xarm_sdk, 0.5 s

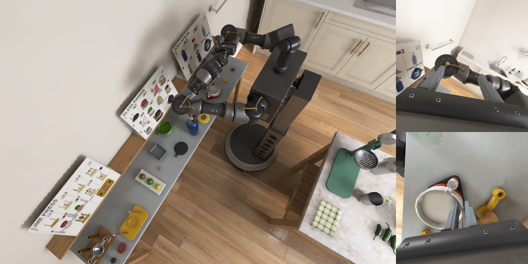R 509 4 863, 0 0 -100, 82 57 0, 15. L 371 -46 1381, 17 -97 -19, -96 -21 20, 79. Base. Camera -6 811 2250, 25 -30 -92, -85 -52 -7
right.set_servo_cartesian([509.1, 4.2, 863.3, 179.9, 0.3, 124.4])
right.set_gripper_position(116)
left.set_servo_cartesian([371.1, -46.5, 1380.8, 132.3, -74.0, -31.0])
left.set_gripper_position(608)
base.move(0.0, 0.0, 0.0)

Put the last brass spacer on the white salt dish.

right.set_servo_cartesian([451.5, 1.5, 938.4, 179.8, -16.3, 109.4])
left.set_servo_cartesian([439.1, 73.3, 1321.5, 135.4, -73.5, -31.2])
left.set_gripper_position(252)
